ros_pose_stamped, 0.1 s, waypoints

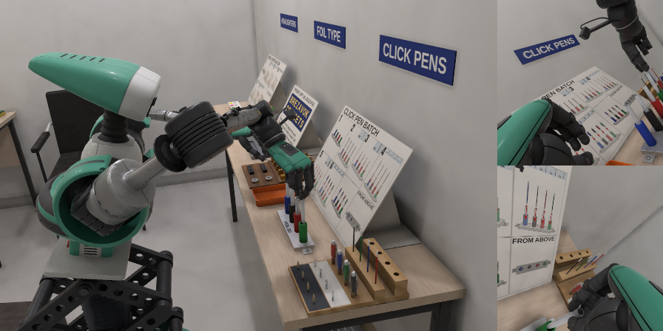R 538 -123 958, 5 -2 -100, 57 -82 5, 3, tips 15 37 125, 23 55 126, 6 53 126, -10 41 60, -22 41 55. L 502 195 939, 44 -52 -74, -56 48 -67, 8, tips 15 -35 125, 21 -58 125, 4 -59 126, -12 -59 122, -28 -61 110. Base. Camera 301 -1034 1446, 11 91 -40, 98 -16 -8
right_pose: {position: {x: 0.5384, y: -0.1227, z: 0.9579}, orientation: {x: 0.953, y: 0.301, z: 0.020, w: 0.019}}
right_gripper: {position: 0.0025}
right_thumb: {thumb_x: 0.0149, thumb_y: 0.0366, thumb_z: 0.1247}
right_index: {index_x: 0.0235, index_y: 0.0550, index_z: 0.1255}
right_middle: {middle_x: 0.0061, middle_y: 0.0532, middle_z: 0.1261}
right_ring: {ring_x: -0.0096, ring_y: 0.0410, ring_z: 0.0604}
right_little: {little_x: -0.0215, little_y: 0.0407, little_z: 0.0548}
left_pose: {position: {x: 0.5023, y: 0.1949, z: 0.9395}, orientation: {x: -0.370, y: 0.855, z: -0.348, w: 0.106}}
left_gripper: {position: 0.0083}
left_thumb: {thumb_x: 0.0154, thumb_y: -0.0352, thumb_z: 0.1246}
left_index: {index_x: 0.0210, index_y: -0.0585, index_z: 0.1253}
left_middle: {middle_x: 0.0041, middle_y: -0.0586, middle_z: 0.1255}
left_ring: {ring_x: -0.0125, ring_y: -0.0591, ring_z: 0.1218}
left_little: {little_x: -0.0276, little_y: -0.0609, little_z: 0.1095}
base: {forward: 0.0000, left: 0.0000, turn_left: 0.000}

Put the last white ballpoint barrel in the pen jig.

right_pose: {position: {x: 0.5387, y: -0.1224, z: 0.9322}, orientation: {x: 0.952, y: 0.305, z: 0.006, w: 0.027}}
right_gripper: {position: 0.0000}
right_thumb: {thumb_x: 0.0157, thumb_y: 0.0424, thumb_z: 0.1229}
right_index: {index_x: 0.0227, index_y: 0.0519, index_z: 0.1245}
right_middle: {middle_x: 0.0066, middle_y: 0.0510, middle_z: 0.1255}
right_ring: {ring_x: -0.0096, ring_y: 0.0411, ring_z: 0.0602}
right_little: {little_x: -0.0213, little_y: 0.0407, little_z: 0.0547}
left_pose: {position: {x: 0.5026, y: 0.1951, z: 0.9392}, orientation: {x: -0.370, y: 0.856, z: -0.345, w: 0.105}}
left_thumb: {thumb_x: 0.0153, thumb_y: -0.0348, thumb_z: 0.1246}
left_index: {index_x: 0.0210, index_y: -0.0580, index_z: 0.1259}
left_middle: {middle_x: 0.0041, middle_y: -0.0589, middle_z: 0.1255}
left_ring: {ring_x: -0.0125, ring_y: -0.0590, ring_z: 0.1218}
base: {forward: 0.0001, left: 0.0005, turn_left: 0.001}
